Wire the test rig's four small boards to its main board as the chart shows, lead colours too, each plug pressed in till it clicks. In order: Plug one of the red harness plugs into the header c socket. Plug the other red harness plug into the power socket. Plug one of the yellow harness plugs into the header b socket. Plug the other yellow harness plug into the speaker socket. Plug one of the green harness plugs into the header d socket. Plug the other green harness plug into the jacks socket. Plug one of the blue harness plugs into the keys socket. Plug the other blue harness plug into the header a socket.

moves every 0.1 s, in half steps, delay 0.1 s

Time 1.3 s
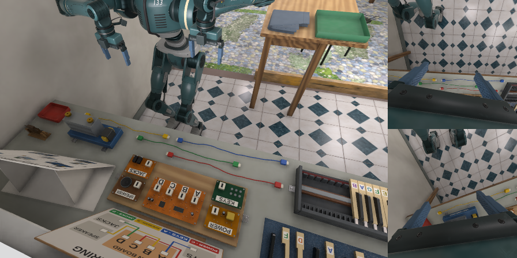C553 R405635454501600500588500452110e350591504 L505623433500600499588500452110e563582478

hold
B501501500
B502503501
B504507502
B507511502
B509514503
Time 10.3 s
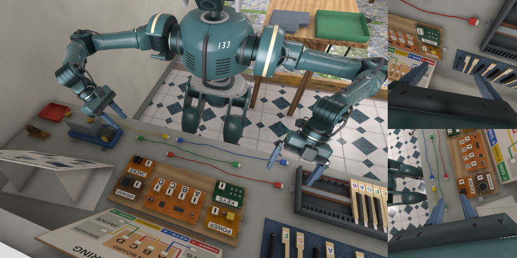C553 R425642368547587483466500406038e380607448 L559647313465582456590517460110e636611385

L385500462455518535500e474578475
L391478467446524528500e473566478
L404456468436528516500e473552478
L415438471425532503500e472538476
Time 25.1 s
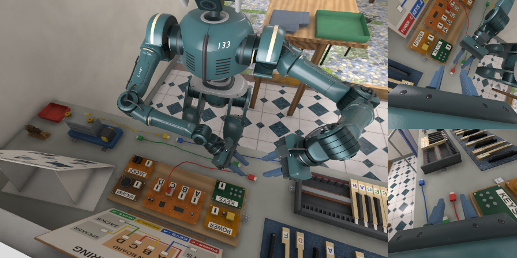C553 R538681337573557463455500411038e430639389 L546642320452586517518490598038e618620362

L551500507487526505500
L533500503
L515500501
L504500501
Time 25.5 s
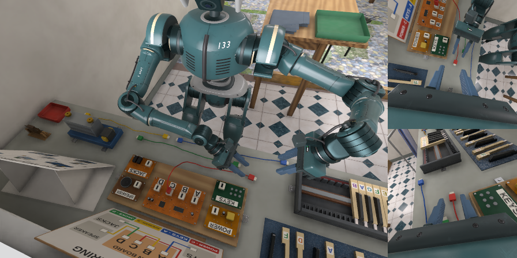C553 R538682337573557463455500411038e431640389 L556642321453586517533500594038e624618368

hold
L500500500500502500500
hold
L500500500500500500500
R502500499500500500492
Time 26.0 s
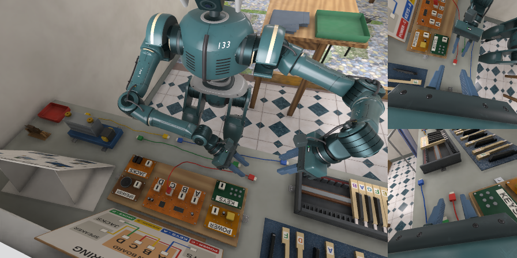C553 R538682337573558463455500411038e431640389 L556642321453586518534500594038e625618368

R511508496
R523520492500498500500
R528532490
R530538489
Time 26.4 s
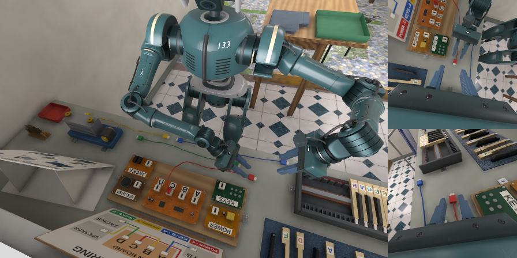C553 R541685336573557464456500410030e433641389 L556642321453586517534500594038e625618368

R523534492
R511526496498500501479
R503514497
R502504499500500500500
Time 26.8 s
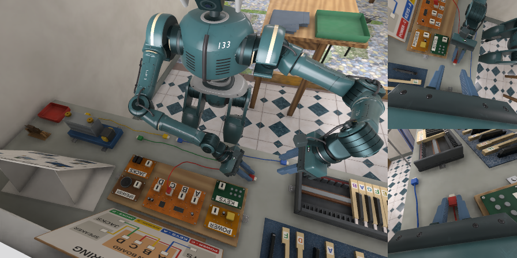C553 R546691334574557464456500410020e440644388 L556642321453587517534500594038e625618368

hold
hold
R500488500
R499468498
R491436493e483462487
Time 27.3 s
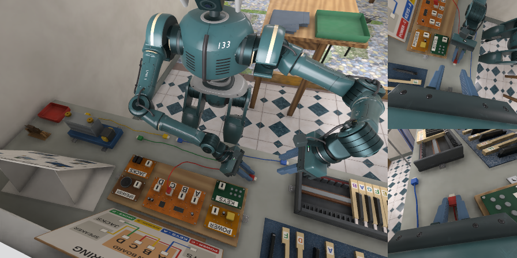C553 R546690335573558464456500410019e440644388 L556642321453586517534500594038e625618368

R478412486e471440483
R454406472502500499500e457434487
R432418458508504497500
R430444459528520490500
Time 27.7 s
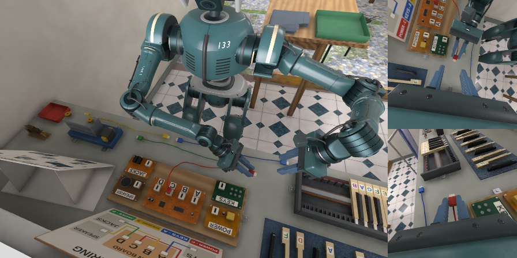C553 R540674331573558464456500410019e434633386 L556642321453586517534500594038e625618368

R446468466555540483500
R462484475569552478500
R469488479570556477500
R472490482571558479500e499482496
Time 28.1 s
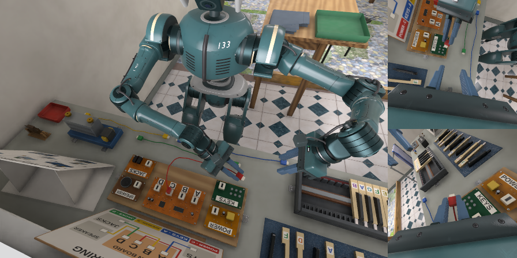C553 R528665324571561466437534430019e428629386 L556642321453586517534499594038e625618368

R472490482572560481500
R472492482570562482500
R472492482570564482500
R472492482568564482500
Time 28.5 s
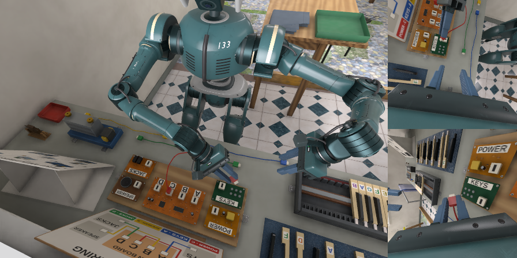C553 R522663320567568470427568490019e428625385 L556642321453586517534500594038e625618368

R474492481566566483500
R474494480564568484500
R474496480565568486500
R476498479565568486500
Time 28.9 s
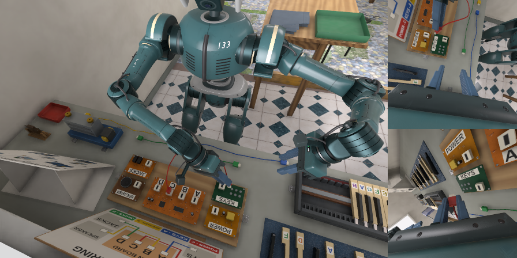C553 R516662316562573473448565555019e429622384 L556642321453586517534500594038e625618368

R476500479561570487500
R477504478557568488500
R481506477552564490500
R482514474548560492500
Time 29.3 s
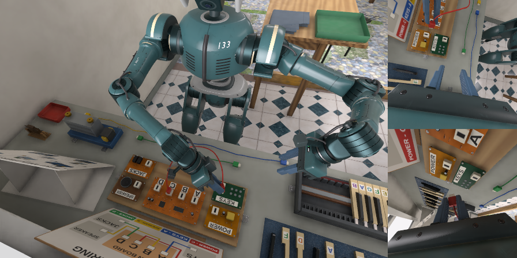C553 R511662311558579478492532594019e433618382 L556642321453587517534500594038e625618368

R486522471544556493500
R487538469530540496500
R489552468514520497500
R489550476
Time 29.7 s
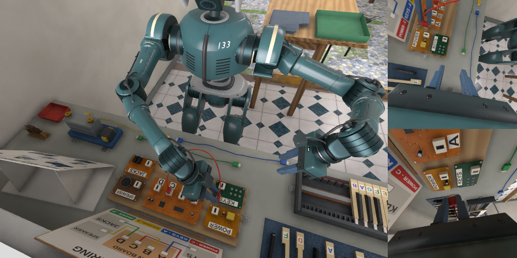C553 R508667305554582481531502595019e440618380 L556642321453587517534500594038e625618368

R495536487
R499522496
R500514500
R500510500
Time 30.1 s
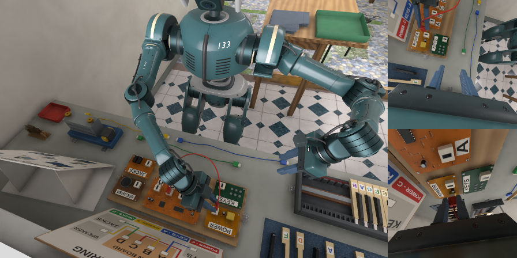C553 R507675302554582481533500594019e445622380 L556642321453586517534500594038e625618368

R500506500
hold
hold
hold
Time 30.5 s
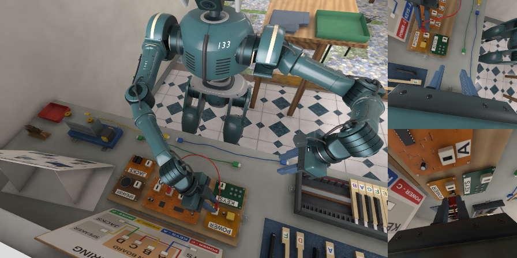C553 R507677302554582481533500594019e445623380 L556642321453586517534500594038e625618368

R500500500
hold
hold
R498514501502500499500
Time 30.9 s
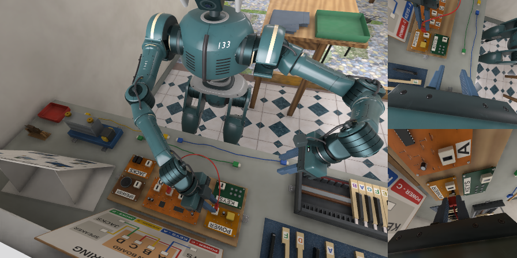C553 R507677302554582481533500594019e445623380 L556642321453586517534500594038e625618368

R496526501
R498526501501502497500
R498516501
R500514500500500500500
